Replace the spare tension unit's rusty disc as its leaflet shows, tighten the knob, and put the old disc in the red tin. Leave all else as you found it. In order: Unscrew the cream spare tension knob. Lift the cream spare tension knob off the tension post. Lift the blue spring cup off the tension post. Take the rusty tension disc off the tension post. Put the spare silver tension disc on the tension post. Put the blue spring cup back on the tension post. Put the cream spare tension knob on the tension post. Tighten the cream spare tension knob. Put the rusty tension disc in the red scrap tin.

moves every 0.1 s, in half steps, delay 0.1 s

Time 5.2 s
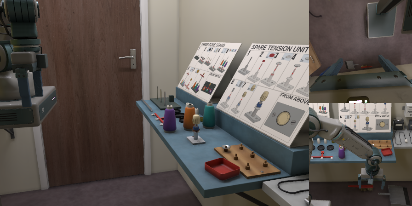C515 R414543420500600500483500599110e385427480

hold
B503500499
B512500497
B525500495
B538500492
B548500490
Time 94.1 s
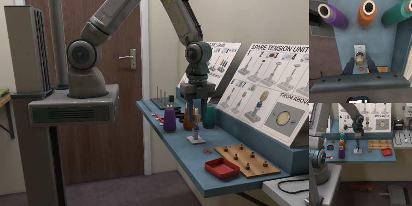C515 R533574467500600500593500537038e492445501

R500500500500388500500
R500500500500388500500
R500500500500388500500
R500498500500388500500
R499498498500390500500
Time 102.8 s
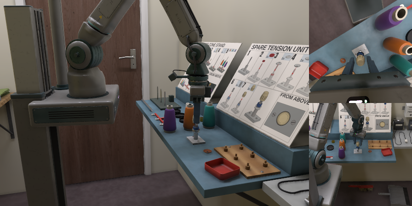C515 R533574467500600500507500600038e488444490

R500500500500388500500
R500502500500388500500
R500500500500388500500
R499500498502388499500
R498500501502390499500
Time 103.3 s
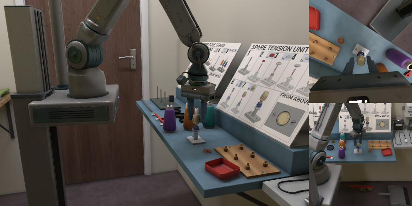C515 R533574467500600500418500557038e484444480

R500500500500390500500
R500500500500388500500
R500500500500388500500
R499500498502388499500
R500500500502388499500
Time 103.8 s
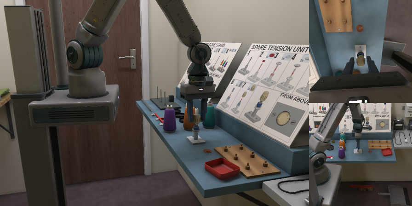C515 R533574467500600500408500460038e480445470

R500500500500388500500e486510467
R500500500499388498500
R500500500500412500500
R500500500502456499500
hold
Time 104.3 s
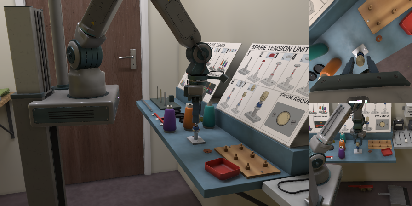C515 R533574467500600500474500403038e477448461

R501500502500500500500
R498500501500502500462
R499500498
hold
R500500500500500500500
hold
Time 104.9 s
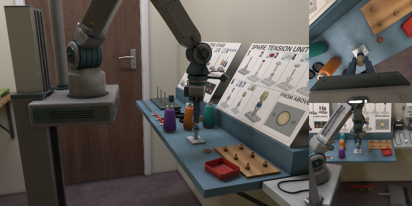C515 R533574467500600500475500403025e477448460

hold
R500500500500546500500
R500500500500592500500
R500500500500612500500
R500500500500612500500
R500500500500612500500
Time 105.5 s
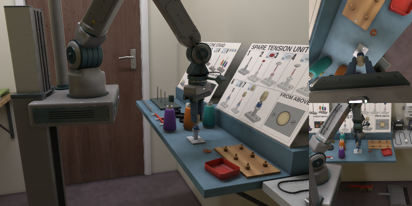C515 R533574467500600500430500429025e479446465

R501500502501612502500
R501500502501612502500
R501500502500612500500
R501500502501612502500
R503500501501612502500
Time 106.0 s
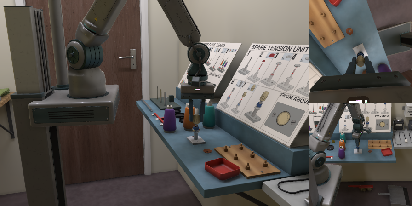C515 R532574467501600500403501523025e482444475

R503500501501612502500
R503500501501612502500
R503500501501612502500
R504500500501612502500
R504500500501612502500
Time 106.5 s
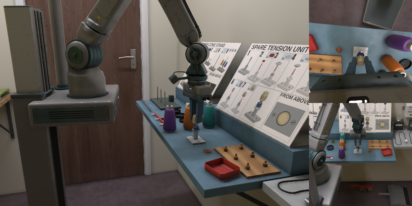C515 R532574467500600500469500595025e486443485

R504500500500612500500
R504500500500612500500
R504500500500612500500
R504500498500612500500e521508546
R504500498500612500500
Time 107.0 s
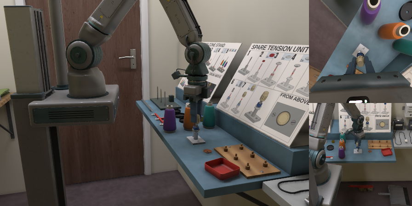C515 R532574467500600500565500576025e489444495

R504500498498612501500
R504500498498612501500
R504500498501612502500
R501500497501612502500
R501500497499612503500
